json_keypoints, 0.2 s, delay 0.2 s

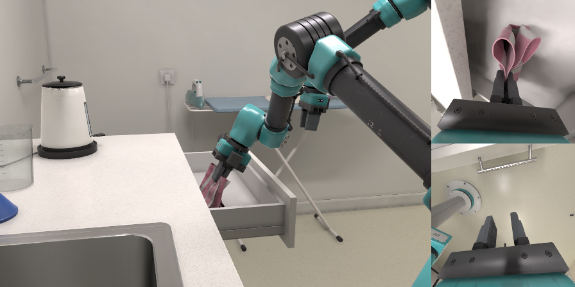R 588 -325 999, 9 10 -99, 76 -65 1, 30. L 716 -28 877, 34 39 -86, -57 -65 -51, 4. Camera -2 897 1289, 60 -76 -26, -79 -62 0
{"right": {"points": [577.1, -336.2, 1118.4, 569.1, -308.6, 999.2, 606.9, -340.6, 999.6]}, "left": {"points": [675.8, -74.7, 980.1, 709.6, -36.2, 870.9, 723.1, -20.7, 883.2]}}

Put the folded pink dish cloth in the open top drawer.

{"left": {"points": [675.7, -75.1, 955.9, 690.2, -58.4, 837.6, 702.8, -43.9, 842.8]}}
